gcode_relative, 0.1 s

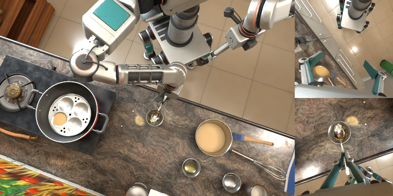R 455 -355 52, 16 -22 -96, -81 -59 -1, 8. L 415 -65 290, 0 0 -100, 0 100 0, 144. Camera 588 -495 1068, -18 7 -98, 43 90 -1

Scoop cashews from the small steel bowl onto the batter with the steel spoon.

T1 G91 G1 X-0.9 Y1.4 Z-0.4 A-3.6 B-2.4 C0.0 S6.4
